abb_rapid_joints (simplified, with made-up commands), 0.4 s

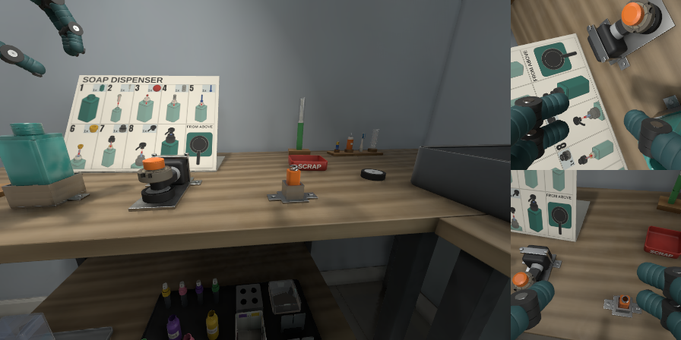R joints 114 28 -38 127 61 -107 157, 407 100 298, 58 50 -65, 65 -76 0, 62, tips 0 -40 145, 12 39 146, -12 39 146. L joints -43 72 100 138 104 -75 23, 330 416 233, 61 -8 -79, -79 7 -61, 41, tips 0 30 146, 12 -28 147, -12 -28 147. Torso joints 379. Base. Head 24 17. Camera 180 38 148, 88 39 -29, 40 -91 0
T_ROB_R: MoveAbsJ [114.4,28.3,-37.8,126.8,60.6,-107.2,156.7], v10, fine, tool0;
T_ROB_R: g_MoveTo 61.9;
T_ROB_R: Set_thumb [0.0,-40.3,145.2];
T_ROB_R: Set_index [11.5,38.7,146.4];
T_ROB_R: Set_middle [-11.5,38.7,146.4];
T_ROB_L: MoveAbsJ [-42.7,71.9,99.5,138.3,104.3,-74.8,22.8], v10, fine, tool0;
T_ROB_L: g_MoveTo 41.1;
T_ROB_L: Set_thumb [0.0,30.1,145.7];
T_ROB_L: Set_index [11.5,-28.1,146.6];
T_ROB_L: Set_middle [-11.5,-28.1,146.6];
Set_torso [378.7];
Set_base [0.0,0.0,0.0];
Set_head [23.8,16.6];

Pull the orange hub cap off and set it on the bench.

T_ROB_R: MoveAbsJ [114.5,28.5,-37.9,126.6,60.8,-106.9,156.7], v10, fine, tool0;
T_ROB_R: Set_thumb [0.0,-40.0,145.2];
T_ROB_R: Set_index [11.5,38.5,146.5];
T_ROB_R: Set_middle [-11.5,38.5,146.5];
T_ROB_L: MoveAbsJ [-45.9,84.9,98.7,135.3,103.4,-79.4,17.8], v150, fine, tool0;
T_ROB_L: g_MoveTo 41.3;
T_ROB_L: Set_thumb [0.0,30.6,145.9];
T_ROB_L: Set_index [11.5,-28.4,146.8];
T_ROB_L: Set_middle [-11.5,-28.4,146.8];
Set_base [-0.3,0.0,0.0];
